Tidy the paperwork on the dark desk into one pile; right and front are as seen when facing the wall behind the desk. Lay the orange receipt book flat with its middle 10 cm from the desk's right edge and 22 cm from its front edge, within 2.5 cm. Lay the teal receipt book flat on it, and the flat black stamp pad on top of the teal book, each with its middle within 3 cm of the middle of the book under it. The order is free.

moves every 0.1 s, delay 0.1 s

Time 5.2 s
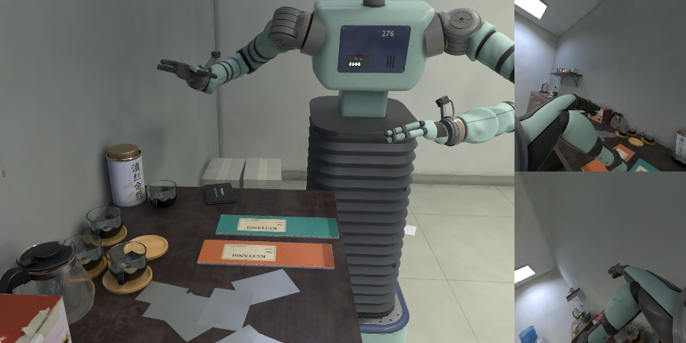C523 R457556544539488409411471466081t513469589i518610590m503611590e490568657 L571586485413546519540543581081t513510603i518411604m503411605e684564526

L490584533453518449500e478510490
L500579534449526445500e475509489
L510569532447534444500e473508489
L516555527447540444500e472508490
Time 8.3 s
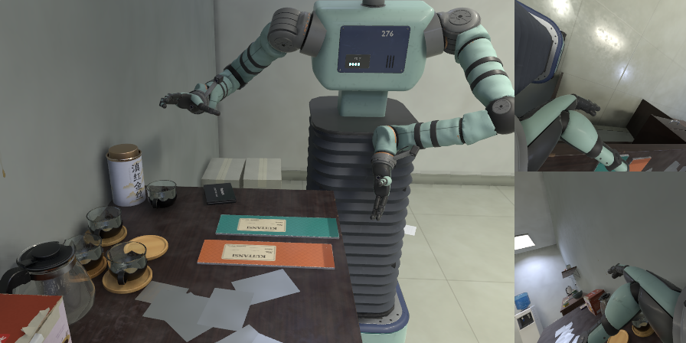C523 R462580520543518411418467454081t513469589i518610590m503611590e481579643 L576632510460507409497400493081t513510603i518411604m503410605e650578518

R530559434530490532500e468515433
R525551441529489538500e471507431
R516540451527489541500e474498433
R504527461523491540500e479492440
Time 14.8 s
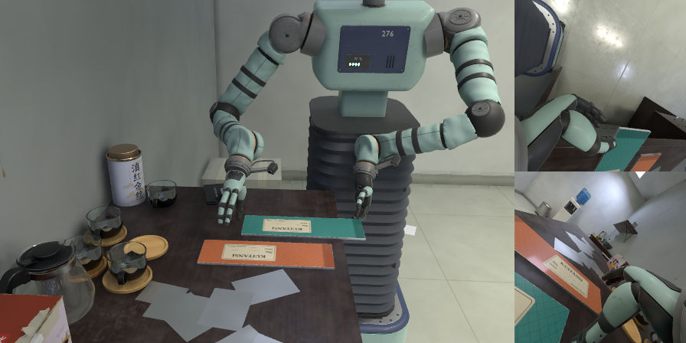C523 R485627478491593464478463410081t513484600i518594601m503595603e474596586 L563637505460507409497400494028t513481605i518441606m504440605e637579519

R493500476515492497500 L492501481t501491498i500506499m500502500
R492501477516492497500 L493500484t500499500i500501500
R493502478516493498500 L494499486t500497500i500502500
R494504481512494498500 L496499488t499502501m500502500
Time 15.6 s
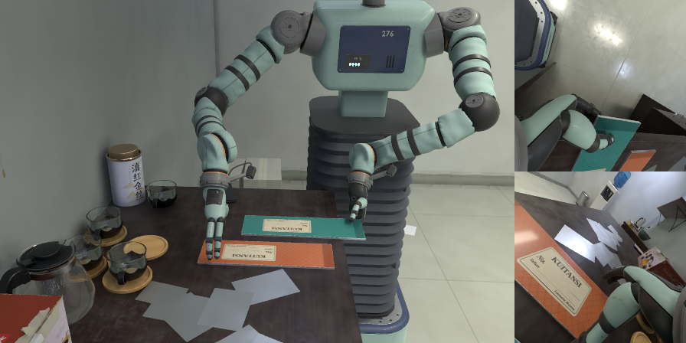C523 R479632461500600499493499400081t513481599i518597599m503598601e468580558 L557638492459507409497400494015t513474604i518447605m504444605e632575516

Lt500502501m500501501
Lt500498501i500503501m500504501
Lm500505500
Lt500496500i500504500m500506499
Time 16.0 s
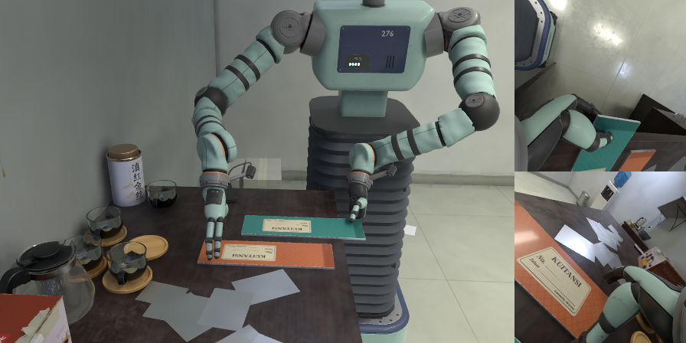C523 R479632462500600499493499400081t513481599i518597599m503598601e468580558 L557638492459507409497400494013t513472604i518448605m504446606e632575516

Lt500495500i500506500m500506500
R501498501 Lt500495500i500506500m500505500
Lt500495500i500506500m500505500
Lt500497499i500503499m500501499
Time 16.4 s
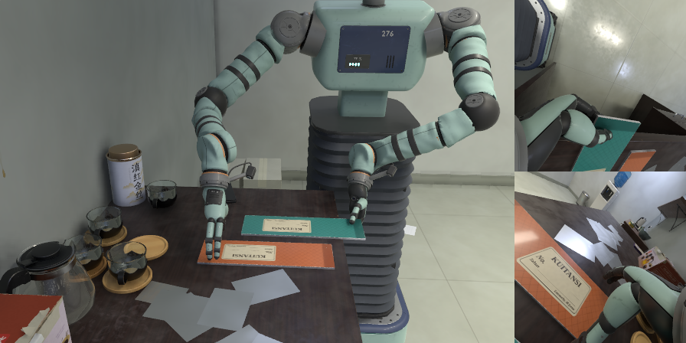C523 R479632462500600499493499400081t513481599i518597599m503598601e468580558 L557638492459507409497400494003t513468605i518453606m504453606e632575516

Lt501491496i499506497m500502498
Lt501485493i499509495m500504497
hold
Lt502486495i499510496m500505498
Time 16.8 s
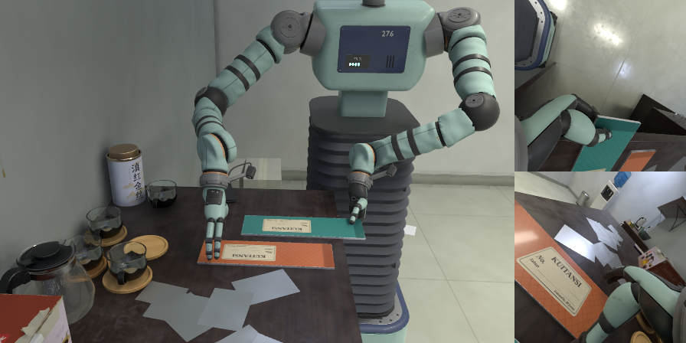C523 R479632461500600499493499400081t513481599i518597599m503598601e468580558 L557638492459507409497400494000t513467604i517454605m503454605e632575516

hold
hold
R501501501 L501500501500500505500t502487495
R501505502 L501502501501500510500t501488495i500509496
R502506502 L501504501501500514500
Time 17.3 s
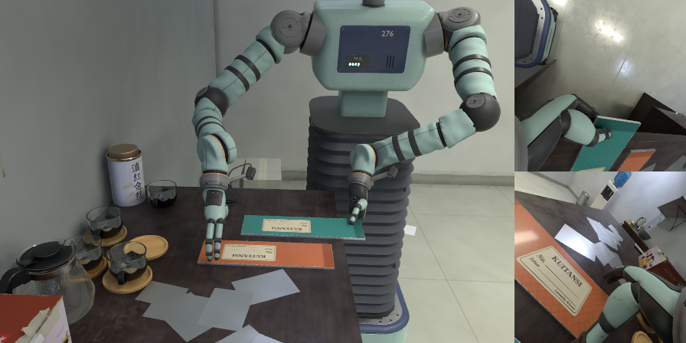C523 R479633462500600499493499400081t513481599i518597599m503598601e468580558 L557638492459505409502400493000t513467604i517455605m503454605e633575517

R502505501t500503501i500498501m500497501 L501504501501500516500i501507497m501504498
R501505501t500504501i500499500m500498500 L501504501501500516500t502487496
R500505501t500507503i500497502m500498501 L501504501501500514500
Rt500500501i500501499m500501500 L501502501500501508500i499506498m500503499
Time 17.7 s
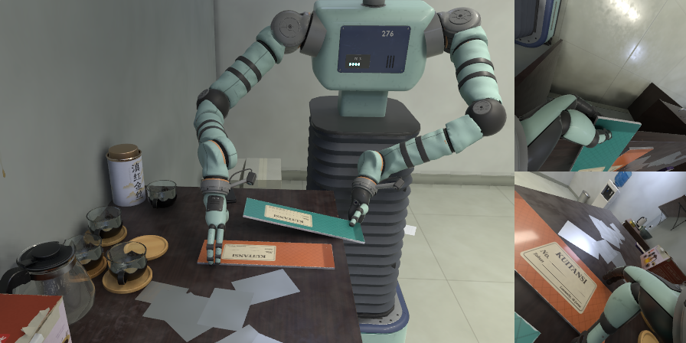C523 R479636462500600499493499400081t513484600i518596600m503596601e469582558 L557640492459497409525404491000t512468604i518456605m504455605e638579519

R501499501t500501500i500499500m500499500
Rt500505502i500496502m500497501 L501500501500500501500
Rt500506502m500496502
Rt500508502i500495502m500496501
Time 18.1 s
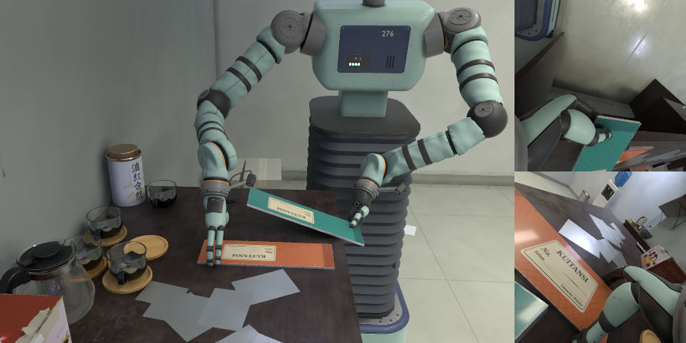C523 R479637462500600499493499400081t513487601i518594601m503594602e470582558 L557641492459495409530405491000t513467605i518455605m504454605e640580520

Rt500508502i500495502m500496501
Rt500507502m500497501
Ri500497501
Rt500506501i500496501
Rt500507501m500498501
hold
Rt500501501i500499501m500499501
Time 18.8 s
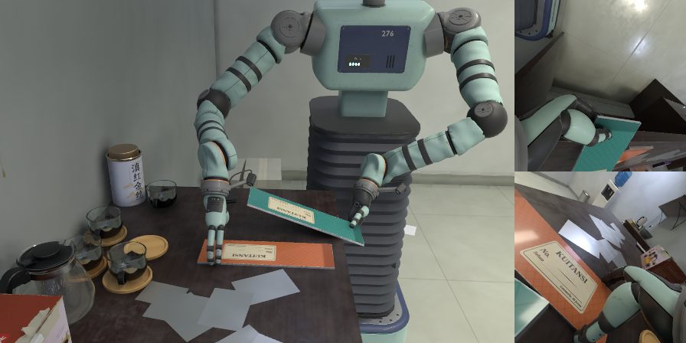C523 R479636462500600499493499400081t513492603i518590603m503591604e470582558 L557641492459495409530405491000t513467605i518455605m504454605e640580520

R501500501
R501500506
R501500511t501503501i500498501
R500500516i500497501m500497501
R500500520t500506502i500492503m500493501
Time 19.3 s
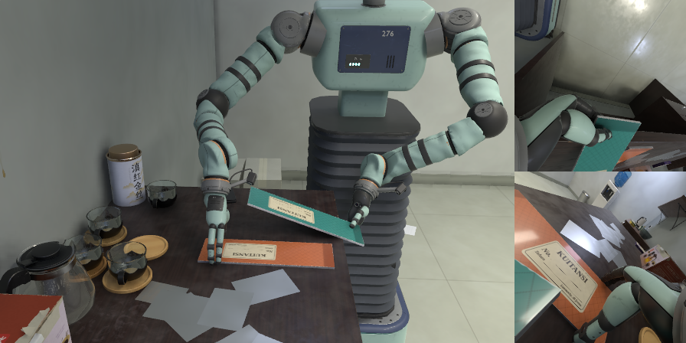C523 R479636464500600498493498400081t513491604i518591603m503591604e469582560 L557641492459495409530405491000t513467605i518455605m504454605e640580520

R500500524t499506502
R500500527
R501501529
R500501529
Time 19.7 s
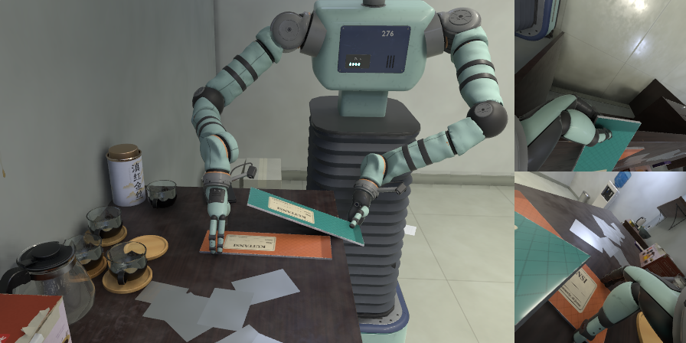C523 R479636475500600498493498400081t513492604i517589604m503589604e463582572 L557641492459495409530405491000t513467605i518455605m504454605e640580520

R500501527
R501501524
R501501520
R500501517
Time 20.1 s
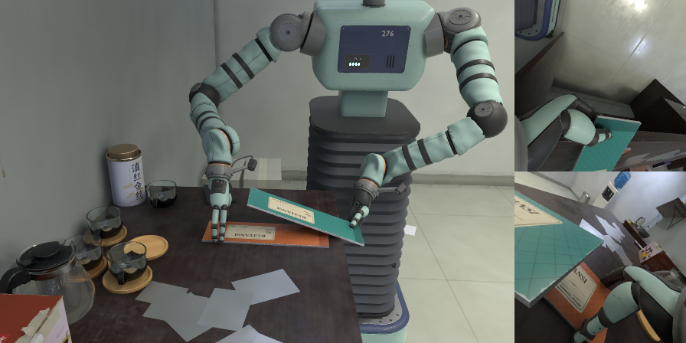C523 R480636484500600498493498400081t513492604i517589604m503589604e461581579 L557641492459495409530405491000t513467605i518455605m504454605e640580520

R500501515501499500500
R501501512
R501501508
hold
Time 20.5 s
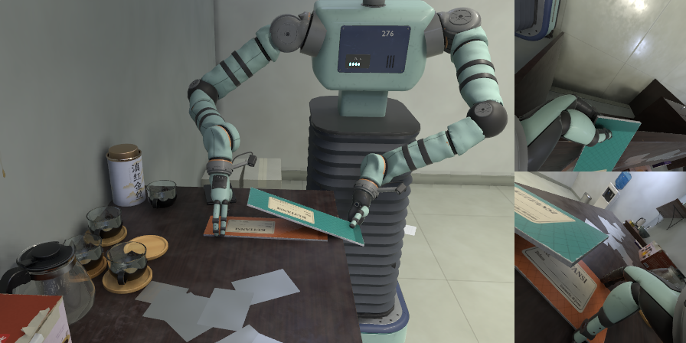C523 R480636490500600498494498400081t513492604i517589604m503589604e459580584 L557641492459495409530405491000t513467605i518455605m504454605e640580520

hold
hold
R500500502t499503501i500497501m500498501 L501497500500500496500
R500499502t500501500i500499500m500500501 L501496500499500492500e493492494
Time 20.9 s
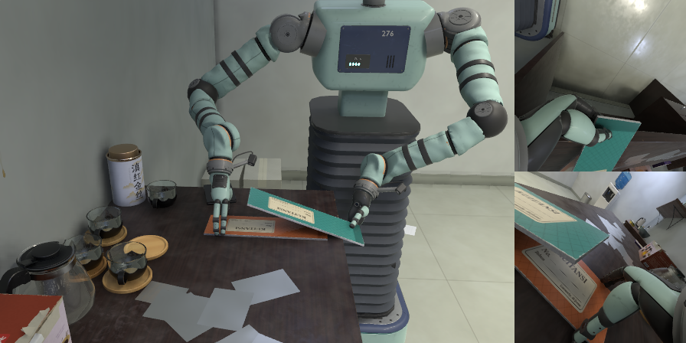C523 R479636491500600498494498400081t513492604i517589604m503589604e459580585 L557641492459496409529405491000t513467605i518455605m504454605e640580520

R500498501t500499500i500501500m500501500 L501496501499500490500
R501498501t500498500i500502499m500501500 L500495501499500488500
R501497501t500498499i500502498m500502499 L500494500500500488500
R501495501t500497499i500503498m500503499 L501494500500500489500
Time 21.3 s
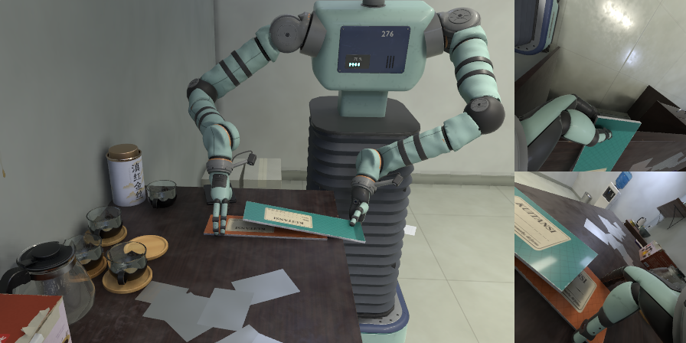C523 R479636491500600498494498400081t513491604i518590604m503591605e459580585 L557639492458501409513401493000t513467605i518455605m504454605e636577517

R501491501t500494498i500504498m500504498 L501494501499499491500
R501487501t500495498i500503499 L500493501499499493500
R501482501i500501500 L500494501500500495500
R501480500 L501496500500500496500
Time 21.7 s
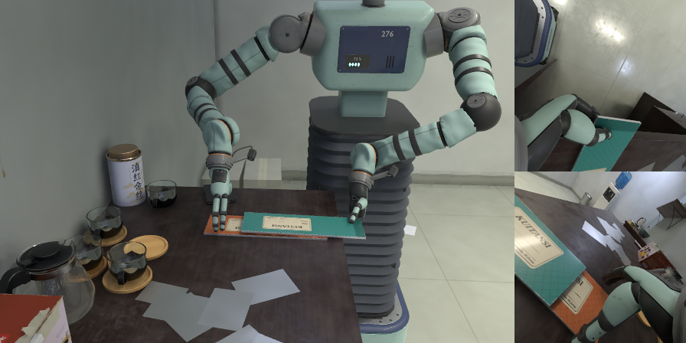C523 R479632491500600499494499400081t513486602i518594601m503595603e458578585 L557637492459506409500400493000t513467605i518455605m504454605e633575516

R501487500 L501497500
Rm500499500
hold
L501499501
Lt501491497i500505498m500503499
Lt500497499i500502499m500501499
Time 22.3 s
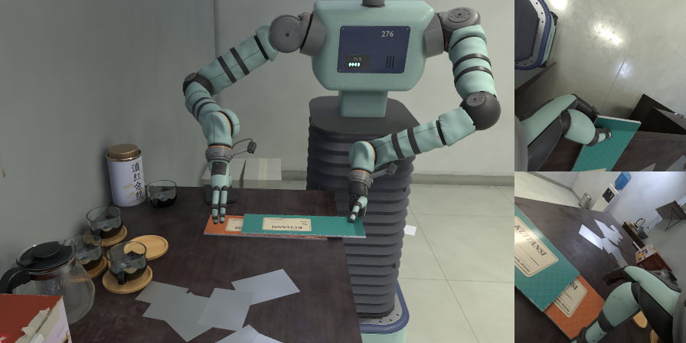C523 R479628491500600499494499400081t513485601i518594602m503594602e456576585 L557637492459507409497400493000t513467605i518454606m504454606e633574516

R503498501 L502498502t500501500i500499500m500499500
R515495499497499500500 Lt500501500m500499500
R529492496495499500500 L501499502t500502500i500498500m500498500
R541492494494498500500 L501499503t500502500i500498500m500498500
R549494493494498500500 L502498503t500506500i500494500m500495500
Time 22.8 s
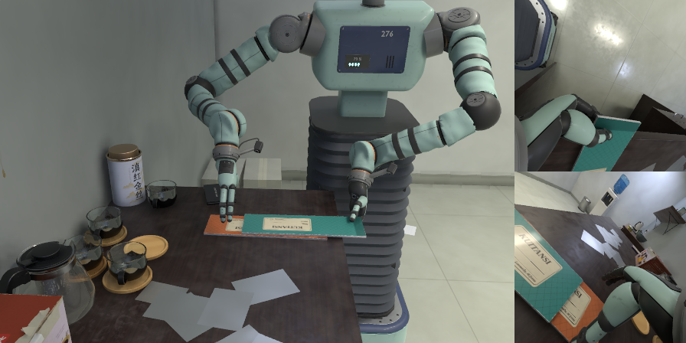C523 R486626490500600495495495400081t513485601i518594602m503594603e458579584 L557637493459507409497400493004t513469605i518452606m504452606e633574516

R552495492494498500500 Lt500510500i500490500m500490500
R553495492494498500500 L503499503t500512500i500489500m500489500
R553495492494498500500 L509498510
R553495492494498500500 L518496517
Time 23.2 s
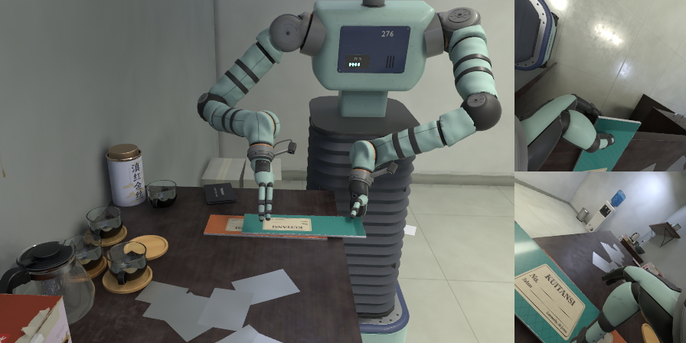C523 R511625485500599485498485401081t513485601i518594602m503594603e472593576 L558637494459507409497400493025t513479605i518442606m504441606e635575516

R554495493494498500500 L528492519499502500500
R554495493494498500500 L537488516499504500500
R553495492494497500500e533513482 L544485513500506500500e540481493
R552495492494497500500e533510482 L548483510500507500500e544474493
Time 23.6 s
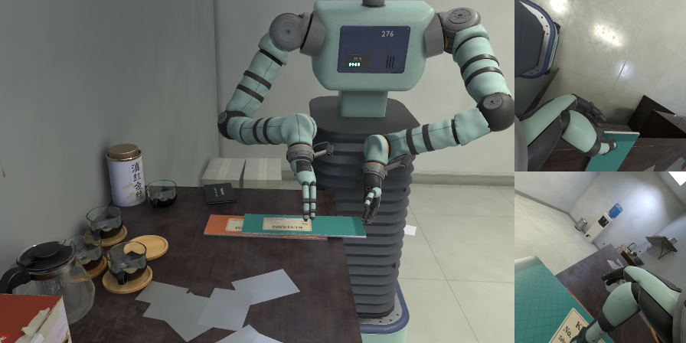C523 R531623481501597477501477403081t513485601i518594602m503594603e484600570 L569634501456507410497400493030t513482605i518439606m504439606e645574516

R552495492494498499500e535509483 L548482509499507500500e546471497
R551496493494498499500e535507484 L548482509499507500500e546469501
R546498494494498500500e531504486 L549481509500507500500e546466505
R540502495494498500500e526502489 L548482509500507500500e545463509
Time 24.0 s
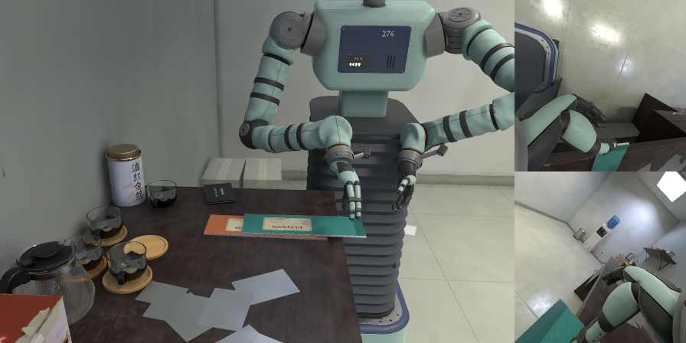C523 R557622476502595468504468405081t513485601i518594602m503594603e503604561 L593626506445508417496400494031t513482605i518439606m504439606e670558515

R528510497495498500500 L543483508499507500500e539465512
R517516499496498500500 L536485506499506500500e533469514
R507511500 L520491503e519482509
Le505494502
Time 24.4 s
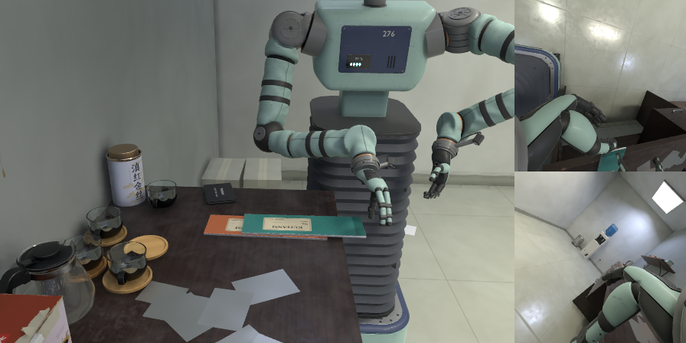C523 R568626474502592462507462408081t513485601i518594602m503594603e508605560 L610620508438507422496400494031t513482605i518439606m504439606e683547519

R498499500500500499500
hold
L500499501
hold
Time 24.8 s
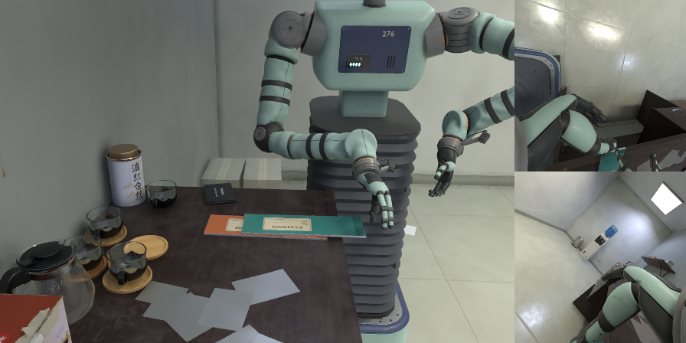C523 R568627474503592462507461408081t513485601i518594602m503594603e508605560 L611619508438507422496400494031t513482605i518439606m504439606e684545520

hold
R498499501 L499498501
hold
hold
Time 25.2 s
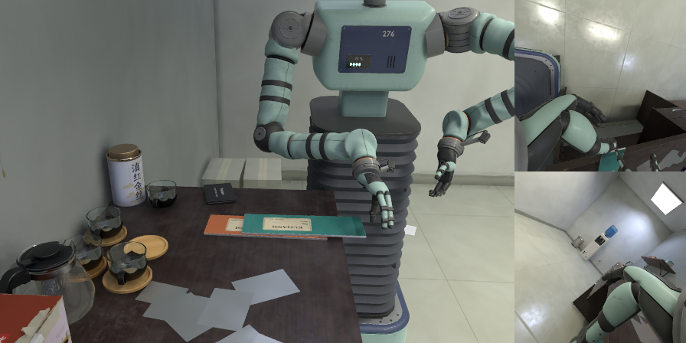C523 R568627474503592462507461408081t513485601i518594602m503594603e508605560 L611619509438507422496400494031t513482605i518439606m504439606e684545520

hold
R499505502
R497511503
R487508503
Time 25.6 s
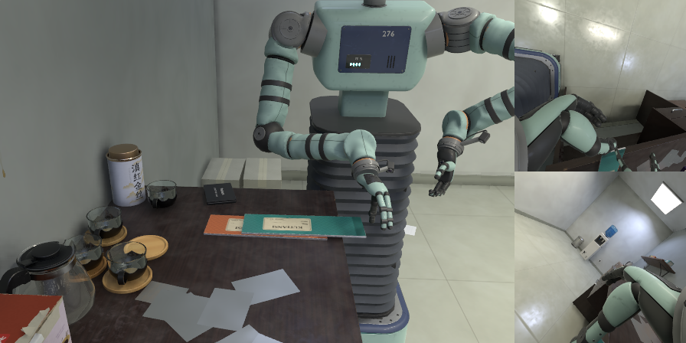C523 R568628474503592462506461408081t513485601i518594602m503594603e508605560 L611619509438507422496400494031t513482605i518439606m504439606e684545520

R477502502
R473500501
R472499500e477494503
R472499501e477493503
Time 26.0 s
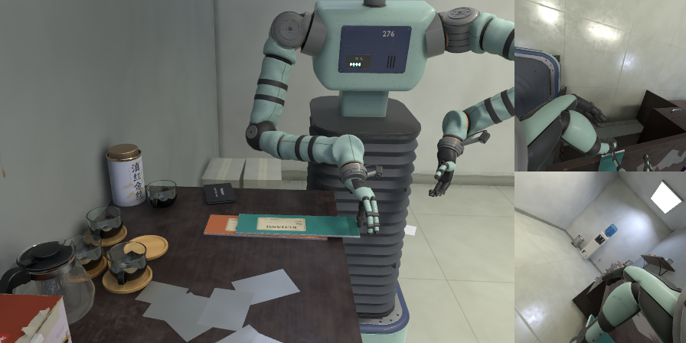C523 R560631475503592461507461408081t513484601i518594602m503594603e501605563 L611619509438507422496400494031t513482605i518439606m504439606e684545520

R474498501e479494504
R478498501e483494503
R482498500
R485499500
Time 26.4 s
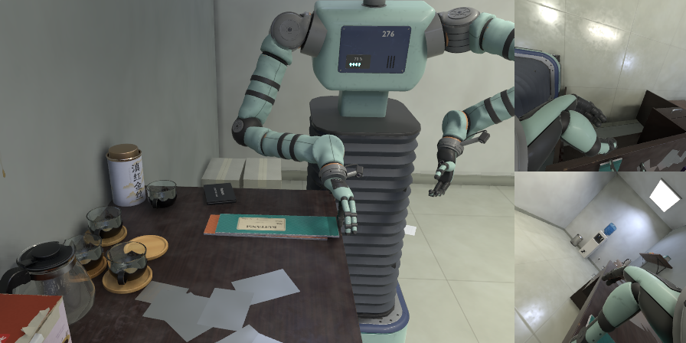C523 R549631475503592462507461408081t513484601i518594602m503594603e492602565 L611619509438507422496400494031t513482605i518439606m504439606e684545520

R488498501
R495492501
R502486501
R503489501
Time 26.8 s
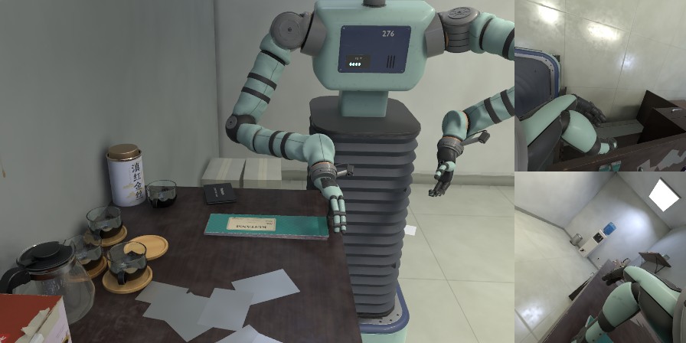C523 R544630475503592461507461408081t513484601i518594602m503594603e488600566 L611619509438507422496400494031t513482605i518439606m504439606e684545520

hold
hold
hold
R492489507
